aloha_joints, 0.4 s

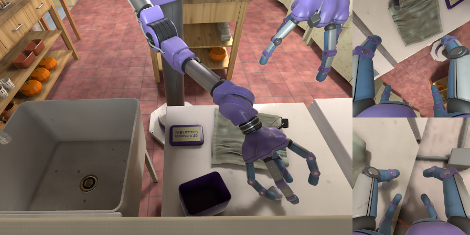R joints 52 -2 37 8 -33 52, 983 -225 91, 87 3 -50, 38 -69 61, 91, tips 0 -55 179, 55 0 179, 0 55 179, -55 0 179. L joints 73 -21 43 63 -160 156, 737 18 282, 0 0 -100, -36 -93 0, 195, tips 0 110 179, 110 0 179, 0 -110 179, -110 0 179. Camera 994 -575 643, -55 32 -77, 54 84 -4
[1.278, -0.358, 0.750, 1.108, -2.784, 2.723, 1.00, 0.000, 0.110, 0.179, 0.110, 0.000, 0.179, 0.000, -0.110, 0.179, -0.110, 0.000, 0.179, 0.910, -0.035, 0.640, 0.141, -0.577, 0.916, 0.47, 0.000, -0.055, 0.179, 0.055, 0.000, 0.179, 0.000, 0.055, 0.179, -0.055, 0.000, 0.179]

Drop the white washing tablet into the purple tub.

[1.279, -0.358, 0.748, 1.110, -2.784, 2.723, 1.00, 0.000, 0.110, 0.179, 0.110, 0.000, 0.179, 0.000, -0.110, 0.179, -0.110, 0.000, 0.179, 0.923, -0.034, 0.607, 0.136, -0.554, 0.908, 0.47, 0.000, -0.055, 0.179, 0.056, 0.000, 0.179, 0.000, 0.056, 0.179, -0.056, 0.000, 0.179]
